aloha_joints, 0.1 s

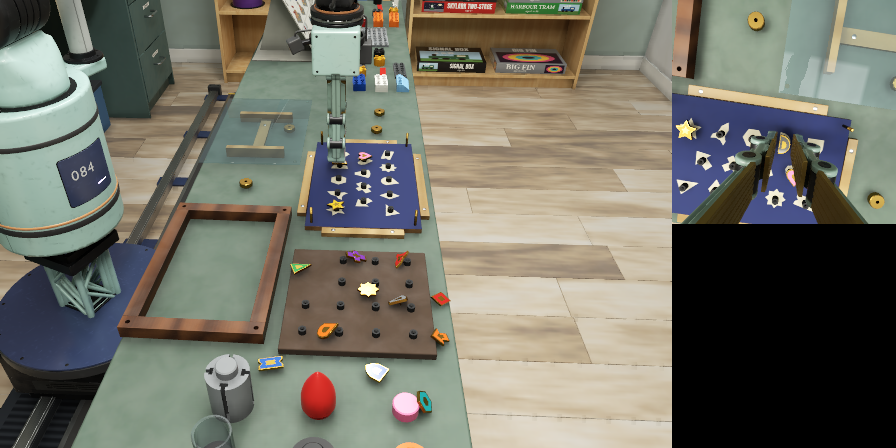R joints -12 35 118 -1 27 -10, 678 140 56, 0 0 -100, -38 92 0, 23. Torso joints 16. Base. Camera 1082 -745 589, -33 73 -60, 91 42 0
[-0.215, 0.608, 2.059, -0.010, 0.475, -0.168, 0.13, 0.016, 0.000, 0.000, 0.000]

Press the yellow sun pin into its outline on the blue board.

[-0.168, 0.587, 2.022, -0.010, 0.532, -0.321, 0.21, 0.016, 0.000, 0.000, 0.000]
